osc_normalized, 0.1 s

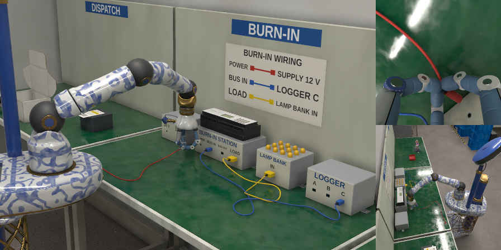R 591 244 832, -4 -2 -100, 86 52 -4, 0, tips 0 -3 133, 9 7 134, -8 3 132. Base. Camera 52 -1680 1572, 26 92 -30, 96 -27 0

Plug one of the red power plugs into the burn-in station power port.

[0.000, 0.000, 0.000, 0.000, 0.000, 0.000, 1.00, 0.000, 0.000, 0.000, 0.000, 0.000, 0.000, 0.000, 0.000, 0.000, 0.000, 0.000, 0.000]
